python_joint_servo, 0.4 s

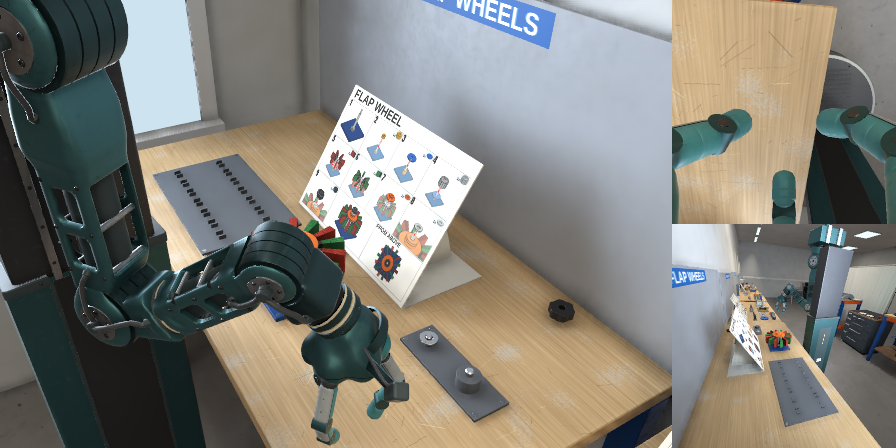R joints -29 -6 135 18 -92 158, 316 166 157, 0 0 -100, -55 -84 0, 53, tips 0 -35 152, 30 17 152, -30 17 152. Torso joints 789. Base. Camera 700 -137 765, -66 50 -56, 60 80 0
arm.servo_j([-0.498, -0.111, 2.348, 0.308, -1.599, 2.758])
arm.gripper.move(0.053)
arm.move_thumb(0.000, -0.035, 0.152)
arm.move_index(0.030, 0.017, 0.152)
arm.move_middle(-0.030, 0.017, 0.152)
torso.move(0.789)
base.move(0.000, 0.000, 0.000)

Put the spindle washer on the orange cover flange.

arm.servo_j([-0.503, -0.114, 2.352, 0.304, -1.597, 2.761])
arm.move_thumb(0.000, -0.034, 0.152)
arm.move_index(0.031, 0.017, 0.152)
base.move(0.008, 0.000, 0.110)
